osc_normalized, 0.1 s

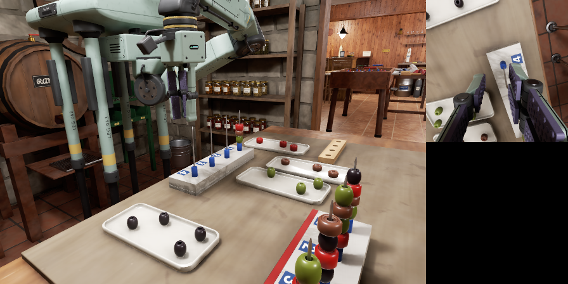R 587 -254 196, 0 1 -100, -95 31 1, 28. Base. Camera 942 -661 291, -55 78 -29, 82 57 -3

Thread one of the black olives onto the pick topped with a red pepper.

[0.002, -0.145, -0.031, 0.000, 0.000, 0.000, 0.54, 0.000, 0.000, 0.000]
